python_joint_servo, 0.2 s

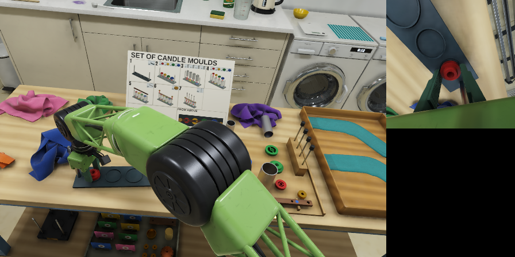R joints -18 60 59 0 62 153, 1051 331 19, 0 0 -100, -71 70 0, 40. Torso joints 570. Base. Camera 445 346 760, 61 -40 -68, -48 -87 8
arm.servo_j([-0.322, 1.042, 1.024, 0.000, 1.081, 2.672])
arm.gripper.move(0.040)
torso.move(0.570)
base.move(0.000, 0.000, 0.000)

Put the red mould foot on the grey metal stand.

arm.servo_j([-0.322, 1.043, 1.025, 0.000, 1.077, 2.672])
arm.gripper.move(0.030)
